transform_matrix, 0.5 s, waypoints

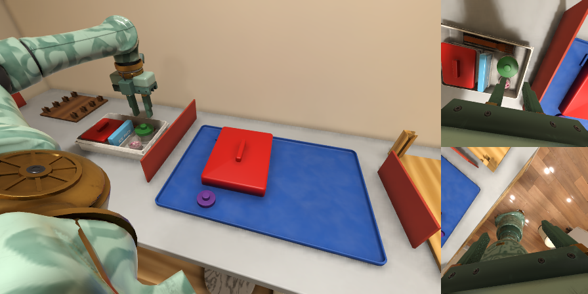R 383 -151 293, 0 0 -100, 0 -100 0, 110. L 311 657 122, 1 0 -100, 61 -79 1, 34. Base. Head 52 40. Camera 145 67 459, 48 60 -64, 78 -62 0
right matrix: 1.000 0.000 -0.001 0.383 0.000 -1.000 -0.001 -0.151 -0.001 0.001 -1.000 0.293; gripper: 0.110
left matrix: 0.792 0.611 0.012 0.311 0.611 -0.792 -0.003 0.657 0.008 0.010 -1.000 0.122; gripper: 0.034
base: 0.000 0.000 0.000
head: 0.899 0.700

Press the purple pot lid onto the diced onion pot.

right matrix: 1.000 0.000 -0.001 0.383 0.000 -1.000 0.000 -0.152 -0.001 0.000 -1.000 0.293
left matrix: 0.791 0.611 -0.001 0.315 0.611 -0.791 -0.012 0.450 -0.008 0.009 -1.000 0.121
